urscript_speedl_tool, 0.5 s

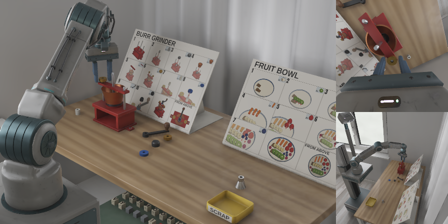R -229 699 1830, 0 100 0, -94 0 -34, 37. Camera 858, 0 41 91, 100 -1 0

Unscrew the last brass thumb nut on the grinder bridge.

speedl(in_tool([0.000, 0.001, -0.001, 0.01, 0.00, 2.13]), a=5)
rq_move(169)
